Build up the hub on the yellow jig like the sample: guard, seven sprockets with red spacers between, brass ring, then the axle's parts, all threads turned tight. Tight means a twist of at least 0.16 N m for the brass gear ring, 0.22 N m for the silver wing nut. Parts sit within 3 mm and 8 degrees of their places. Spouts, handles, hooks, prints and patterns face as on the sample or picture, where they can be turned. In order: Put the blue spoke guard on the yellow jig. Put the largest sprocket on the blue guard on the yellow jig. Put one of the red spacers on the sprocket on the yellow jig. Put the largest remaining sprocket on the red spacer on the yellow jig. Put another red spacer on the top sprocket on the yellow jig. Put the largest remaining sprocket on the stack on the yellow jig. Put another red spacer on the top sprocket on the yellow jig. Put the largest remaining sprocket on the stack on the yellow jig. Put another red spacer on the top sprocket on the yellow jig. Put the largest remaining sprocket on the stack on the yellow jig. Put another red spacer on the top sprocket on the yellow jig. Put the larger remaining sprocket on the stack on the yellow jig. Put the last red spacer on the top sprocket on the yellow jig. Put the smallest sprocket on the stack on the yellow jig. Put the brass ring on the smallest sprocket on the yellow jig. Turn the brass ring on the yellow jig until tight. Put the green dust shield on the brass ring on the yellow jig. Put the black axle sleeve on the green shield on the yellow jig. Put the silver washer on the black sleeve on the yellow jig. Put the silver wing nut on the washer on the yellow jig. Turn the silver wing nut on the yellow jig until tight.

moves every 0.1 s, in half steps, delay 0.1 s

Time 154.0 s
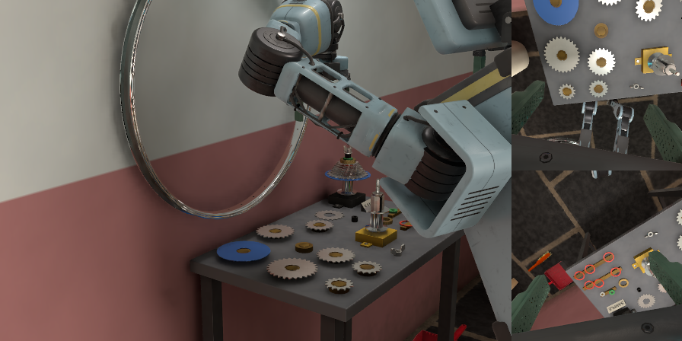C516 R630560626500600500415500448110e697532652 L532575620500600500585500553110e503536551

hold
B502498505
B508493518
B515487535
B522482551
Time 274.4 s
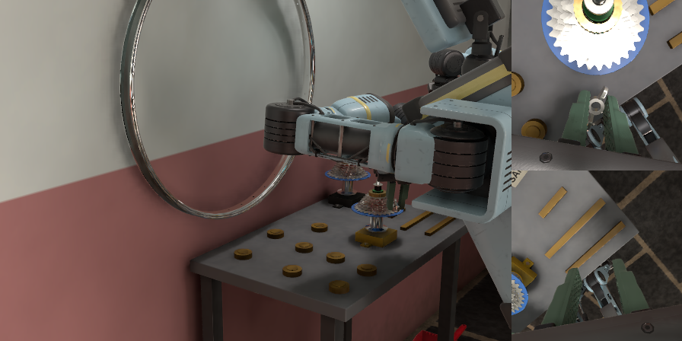C516 R619607686501600499593499536036e693568698 L576627628495597524599501517017e513569575

L489440524500410500500
L488450534500410500500
L486464545503410501500
L482478554503412501500e544476536
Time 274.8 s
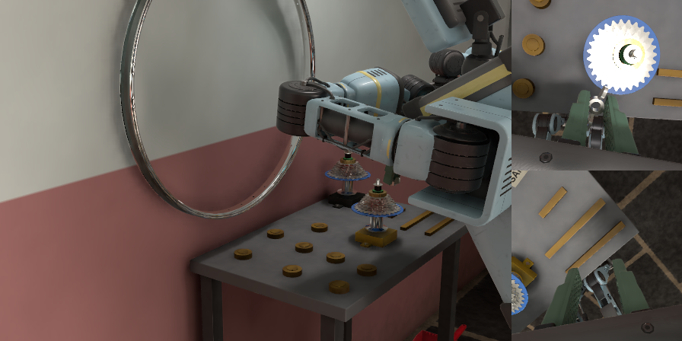C516 R619607686501600499593499536036e693568698 L574614633482597516566500575017e520561582

L481492559502416499500
L481500559502422499500e545486533
L486514542503446501500e533486522
L492518524503470501500e519490512
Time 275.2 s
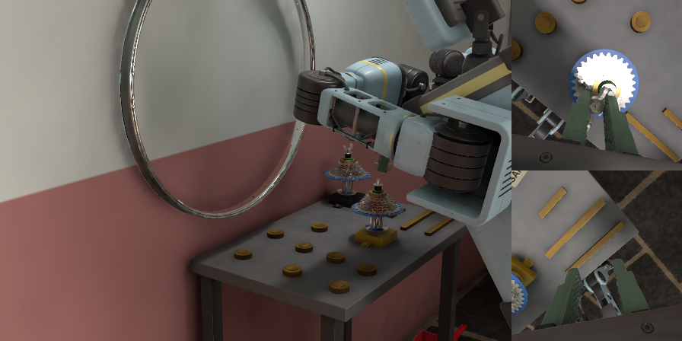C516 R619608686501600499593499536036e693568698 L569612646476597501503500600017e531557590

L496512509502488499500
L499506503500496500500
hold
L500500500
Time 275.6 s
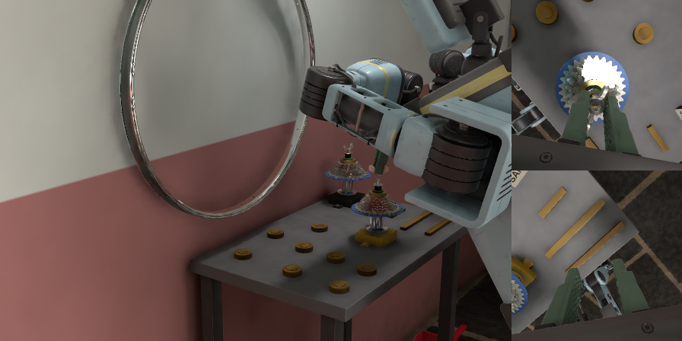C516 R619607686501600499593499536036e693568698 L569614648476597499494499600017e532556591

L500500500
L500508500497500499500
L500516500496500498500
L498516501
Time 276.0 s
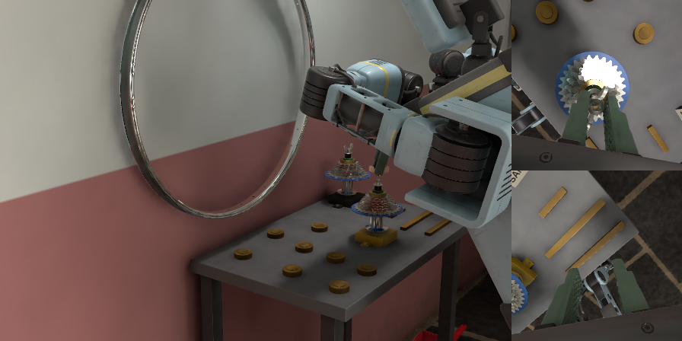C516 R619607686501600499593499536036e693568698 L569615648476597498494501600017e532557591

L497512499
L499510498
L500510500
hold
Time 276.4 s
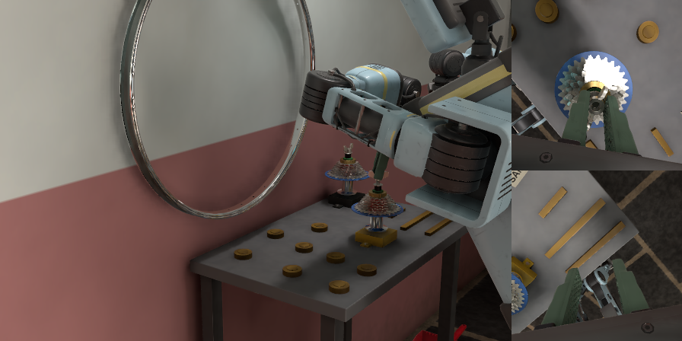C516 R619607686501600499593499536036e693568698 L569618648476597498494501600017e531559591

hold
hold
L500504500
L500508500500506500500
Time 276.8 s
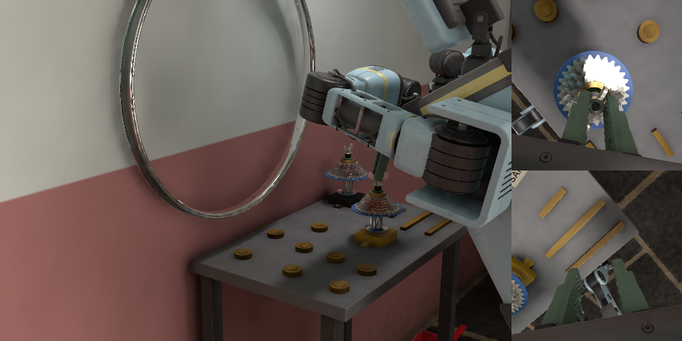C516 R619607686501600499593499536036e693568698 L569618648476597498494501600017e531559591

L500508500497534499500
L502502503499568498500
L502504503497594499500
L502504503497610499500
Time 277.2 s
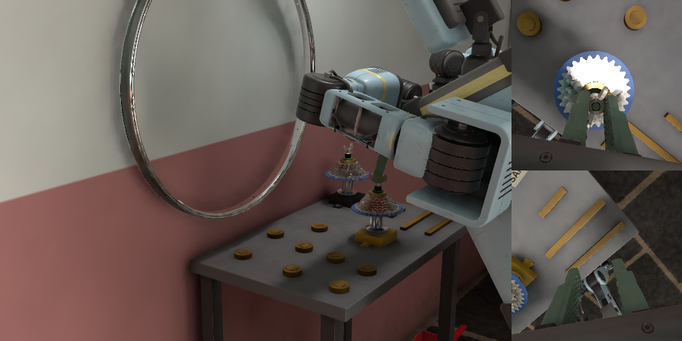C516 R619607686501600499593499536036e693568698 L569619649477597507537502593017e528559589

L504504502497618499500
L504504502497618499500
L506504501497612499500
L506504501498608501500
